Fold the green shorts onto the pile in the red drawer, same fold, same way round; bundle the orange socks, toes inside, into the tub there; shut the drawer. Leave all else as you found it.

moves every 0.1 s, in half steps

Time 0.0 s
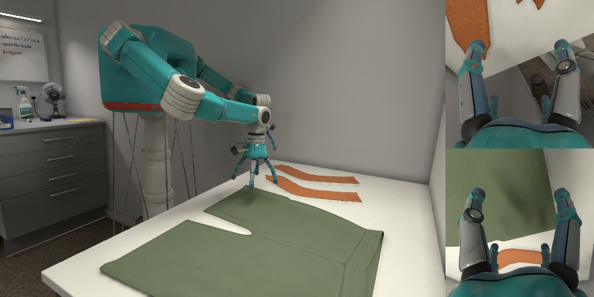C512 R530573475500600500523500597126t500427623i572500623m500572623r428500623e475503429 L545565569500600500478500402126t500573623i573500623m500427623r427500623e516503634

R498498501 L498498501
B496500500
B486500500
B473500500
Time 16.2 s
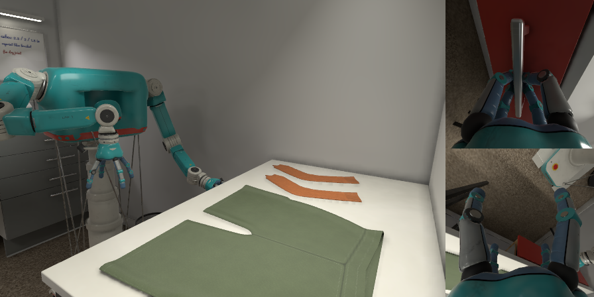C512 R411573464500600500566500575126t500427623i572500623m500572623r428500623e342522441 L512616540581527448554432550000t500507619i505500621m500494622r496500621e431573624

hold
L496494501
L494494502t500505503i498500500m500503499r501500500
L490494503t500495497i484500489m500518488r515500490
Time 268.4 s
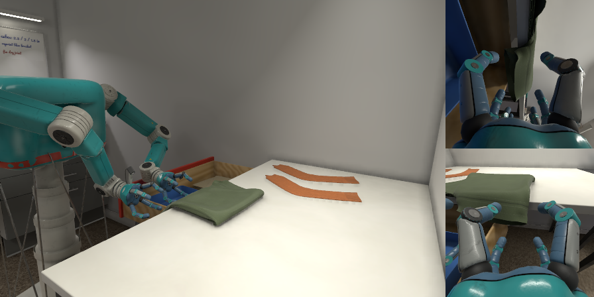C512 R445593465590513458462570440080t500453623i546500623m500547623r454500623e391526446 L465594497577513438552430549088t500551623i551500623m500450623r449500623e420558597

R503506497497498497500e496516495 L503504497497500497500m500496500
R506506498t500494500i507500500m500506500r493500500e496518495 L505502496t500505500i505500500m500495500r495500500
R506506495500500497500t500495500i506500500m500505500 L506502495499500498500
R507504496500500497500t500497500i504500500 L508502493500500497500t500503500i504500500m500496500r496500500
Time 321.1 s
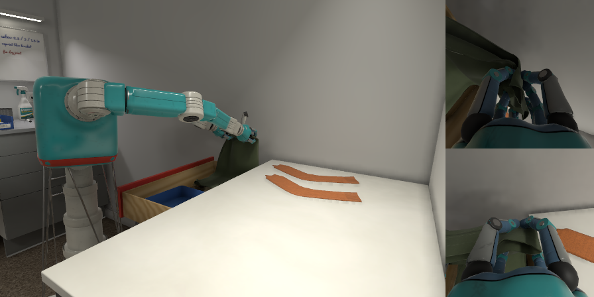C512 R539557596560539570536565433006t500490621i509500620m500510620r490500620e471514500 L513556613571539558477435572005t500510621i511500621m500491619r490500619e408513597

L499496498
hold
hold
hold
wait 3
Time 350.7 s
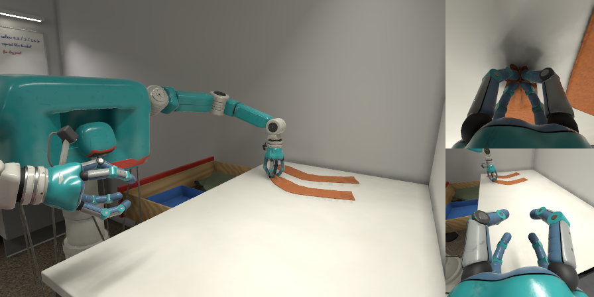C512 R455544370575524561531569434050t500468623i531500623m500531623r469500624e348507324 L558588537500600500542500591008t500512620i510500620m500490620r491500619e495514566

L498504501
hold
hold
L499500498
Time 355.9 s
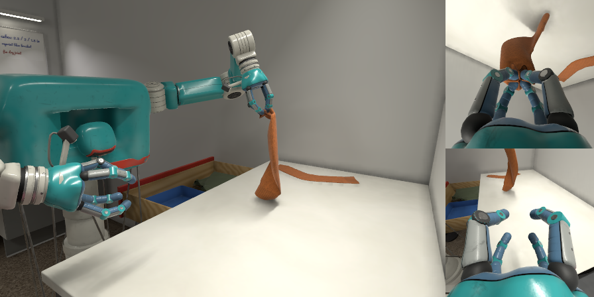C512 R455544370575524561531569434050t500468623i531500623m500531623r469500624e348507324 L533514460534593485434535567007t500511621i510500621m500490621r491500620e510494534

L487498466498494501500e505490469
L489496472497494500500e502484477
L489494475497494500500e502486480
L493496480
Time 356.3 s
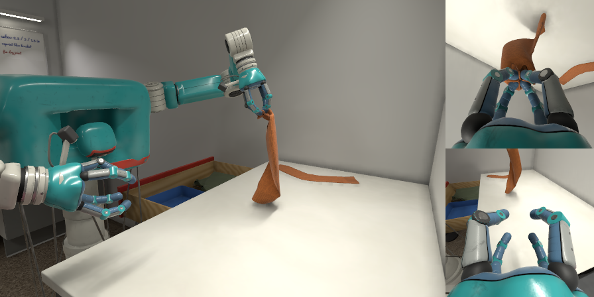C512 R455544370575524561531569434050t500468623i531500623m500531623r469500624e348507324 L531513453534593485431536563007t500511621i510500621m500490621r491500620e511491528

L494498484500496500500
L495500488
L496496493
L497496497
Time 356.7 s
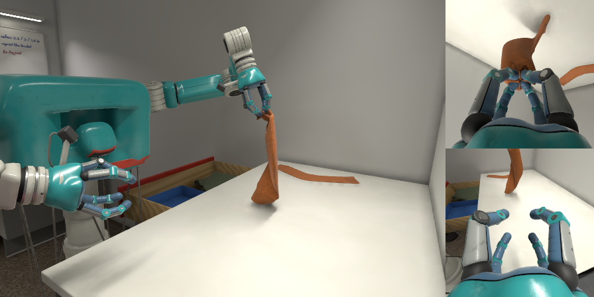C512 R456544370575524561531569434050t500468623i531500623m500531623r469500624e348507324 L530514450534593486430535562007t500511621i510500621m500490621r491500620e511491525

hold
hold
hold
hold
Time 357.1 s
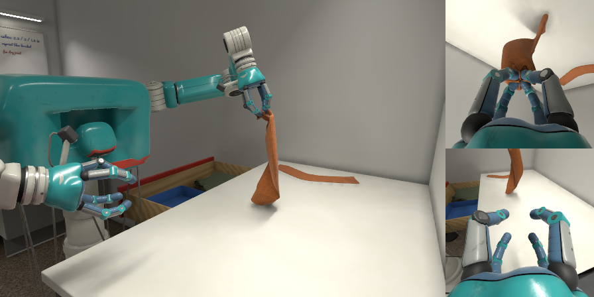C512 R456544370575524561531569434050t500468623i531500623m500531623r469500624e348507324 L530514450534593486430536562007t500511621i510500621m500490621r491500620e511491524

hold
L498496501500498500500
hold
hold
hold
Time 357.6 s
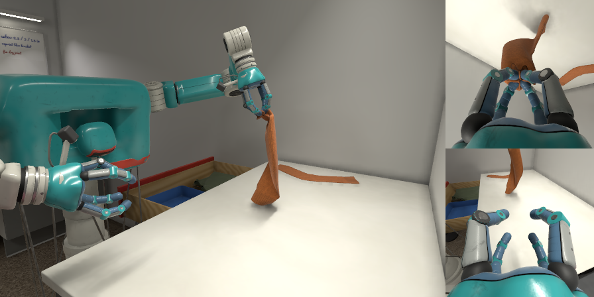C512 R455544370575524561531569434050t500468623i531500623m500531623r469500624e348507324 L530514450534593486429535561007t500511621i510500621m500490621r491500620e511491524

L495500494498500501500
L493504485497498503500
L489510472498496504500
L487514461497496505500
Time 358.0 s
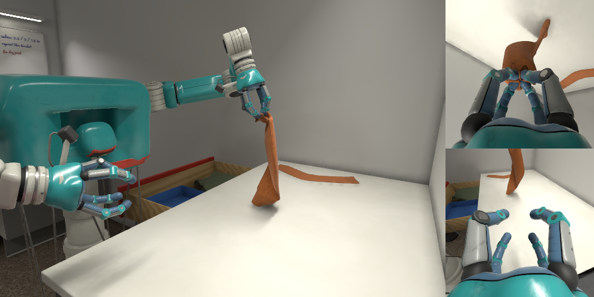C512 R455544370575524561531569434050t500468623i531500623m500531623r469500624e348507324 L528516445532593485427535559007t500511621i510500621m500490621r491500620e512492521

L482518452495496507500
L481522450497494508500
L480524452497494508500
L478526453497494508500
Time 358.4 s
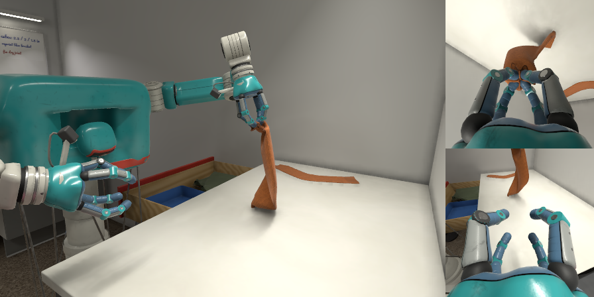C512 R456544370575524561531569434050t500468623i531500623m500531623r469500624e348507324 L524521434527595484423532555007t500511621i510500621m500490621r491500620e513495512

L477530454497494508500
L476530457497496508500
L476532460499496508500
L476534460499496508500
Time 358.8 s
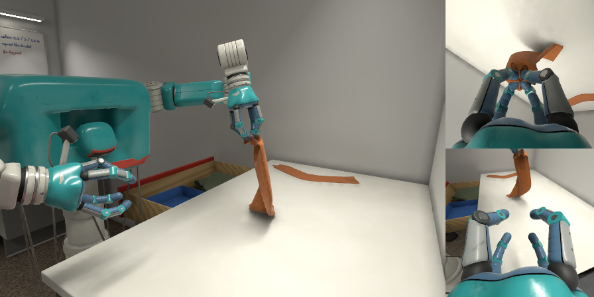C512 R456544370575524561531569434050t500468623i531500623m500531623r469500624e348507324 L519529425522596484419527552007t500511621i510500621m500490621r491500620e512499503

L476536460499496508500
L477538461499496508500
L479536466499496508500
L481532472499498508500
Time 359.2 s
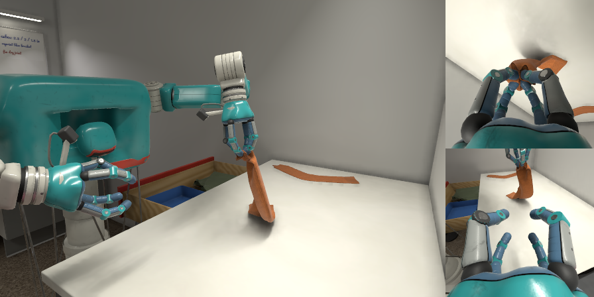C512 R456544370575524561531569434050t500468623i531500623m500531623r469500624e348507324 L515537417516597484416522550007t500511621i510500621m500490621r491500620e511504495

L486524478500498506500
L491514487
L495504497
hold
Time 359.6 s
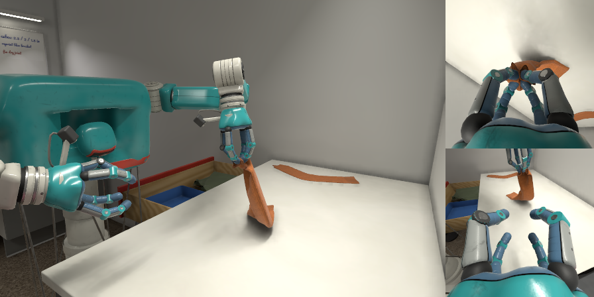C512 R456544370575524561531569434050t500468623i531500623m500531623r469500624e348507324 L513540414514598484415520549007t500511621i510500621m500490621r491500620e510506492

L498498501
hold
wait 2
R495496497500498500500 L496500498500500503500
R492494491 L493506492e498498491
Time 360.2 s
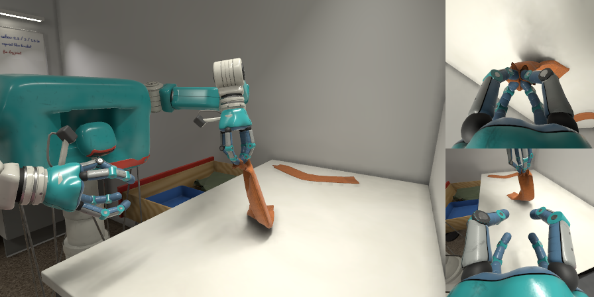C512 R455544369575524562532569435050t500468623i531500623m500531623r469500624e347507324 L513541413513598484415519549007t500511621i510500621m500490621r491500620e510506492

R490490482500498500500 L487516485500498503500
R486486478498498501500 L480524477498498504500
R484484472498498501500 L474534472500498506500
R484484472498496501500 L471540469500496506500
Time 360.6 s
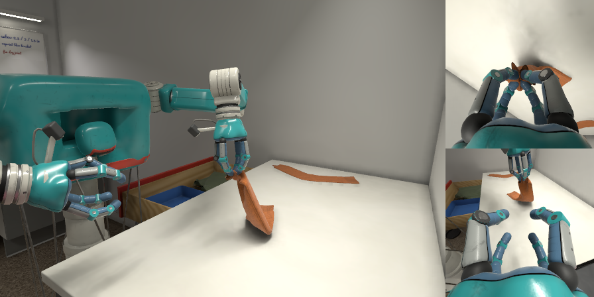C512 R452542364574525563532569435050t500468623i531500623m500531623r469500624e345504324 L508548408510598484414516548007t500511621i510500621m500490621r491500620e509509488

R484486472 L469542466500496506500
R482486473498496501500 L467542468500496506500
R482484473 L467542470500498506500
R485484473498496501500 L468542472500498506500
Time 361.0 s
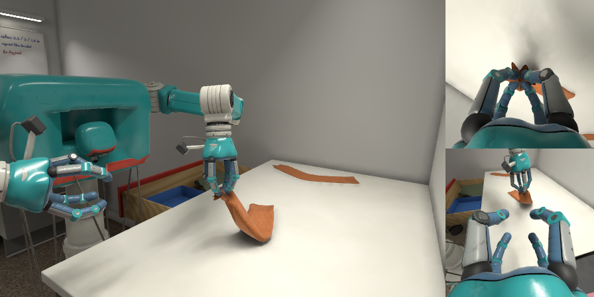C512 R449539358572527564533568435050t500468623i531500623m500531623r469500624e342501325 L502558401506599485412513546007t500511621i510500621m500490621r491500620e505514481

R485484473 L465542475500496506500
R485486473500496500500 L462542477500496506500
R487490482 L462544480500496506500
R491492489 L460544481501496504500
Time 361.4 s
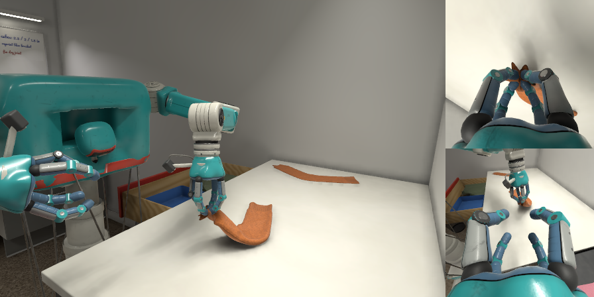C512 R446537353570527566534568436050t500468623i531500623m500531623r469500624e340500325 L494568396503599485410509543007t500511621i510500621m500490621r491500620e502520476

R496494495497500500500 L459544483501496504500
L459542483501496504500
R498496501500500500500 L460542481502496506500
L460542481504496505500e477516473
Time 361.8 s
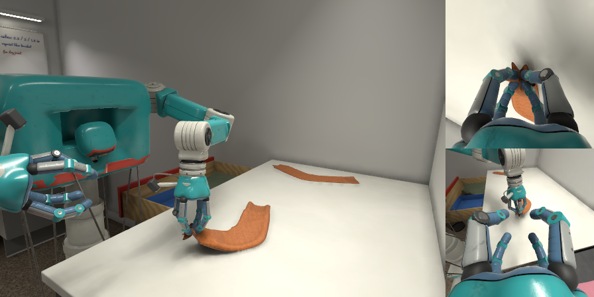C512 R446537352570527566535568435050t500468623i531500623m500531623r469500624e339499326 L485578392499599487409505541007t500511621i510500621m500490621r491500620e497526471

L464538486504496502500
R498498501 L470528489503496500500
L478520493
L488512495
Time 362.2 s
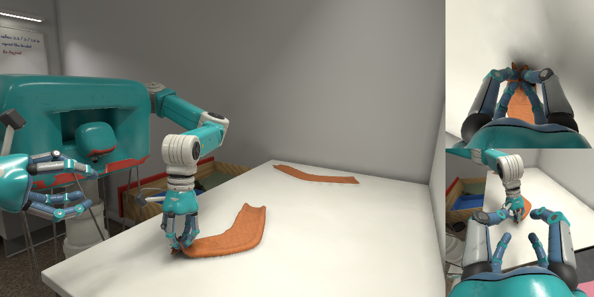C512 R446537352570527566534568435050t500468623i531500623m500531623r469500624e339500326 L480584390499599489408504539007t500511621i510500621m500490621r491500620e493529467

L493504498501500502500
hold
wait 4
L501498502
hold
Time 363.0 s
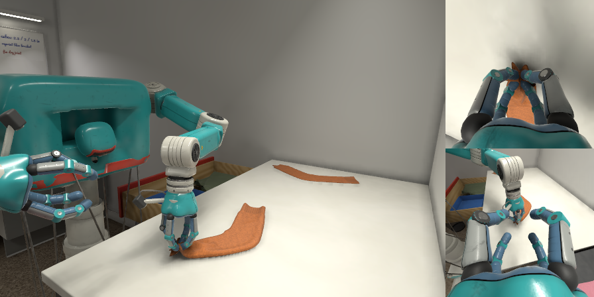C512 R446537352570527566534568435050t500468623i531500623m500531623r469500624e339500326 L479585389499599490408503539007t500511621i510500621m500490621r491500620e492529466

hold
hold
L497506500509500498500
L496514498513500497500
L496508498510500497500
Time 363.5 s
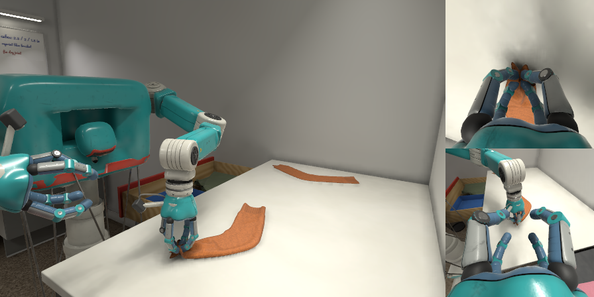C512 R446537352570527566534568435050t500468623i531500623m500531623r469500624e339500326 L479587389500600495408502539007t500511621i510500621m500490621r491500620e490529463

hold
L498498501
hold
hold
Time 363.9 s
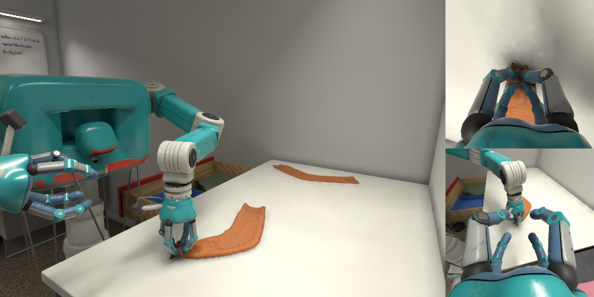C512 R446537352570527566534568435050t500468623i531500623m500531623r469500624e339500326 L479587389501600497408502539007t500511621i510500621m500490621r491500620e489529462

Lt500493496i487500492m500513492r512500493
Lt500506500i503500499m500497499r497500499
Lt500519502i519500502m500481502r480500503
Lt500522502i524500502m500476502r475500503
Lt500519502i523500502m500477502r477500503
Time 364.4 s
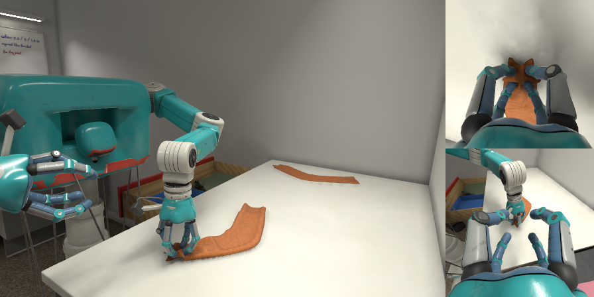C512 R446537352570527566534568435050t500468623i531500623m500531623r469500624e339500326 L479587389501600497408502539035t500526622i522500622m500478622r478500622e489529462

Lt500509501i513500501m500487501r488500501
Lt500503500i505500500m500495500
hold
hold
hold
